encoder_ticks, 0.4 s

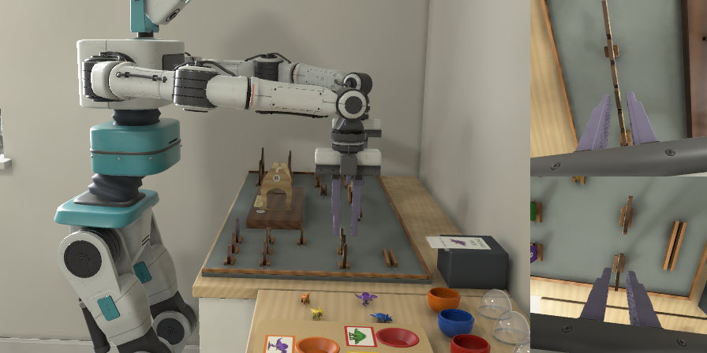R joints 89 37 -96 52 -87 84 -79, 603 -359 92, 0 -1 -100, 100 7 0, 24. L joints 91 6 -99 40 -79 82 -52, 622 81 103, 1 -9 -100, -100 -7 0, 24. Torso joints 361. Base. Camera 612 -1636 466, -13 97 -20, 99 14 1
3062,2473,955,2640,1061,3008,1144,24,3078,2118,927,2508,1146,2977,1453,24,361,0,0,2048

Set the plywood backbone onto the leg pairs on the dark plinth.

3062,2473,955,2640,1061,3008,1144,24,3063,2115,923,2503,1142,2963,1450,24,361,0,0,2048
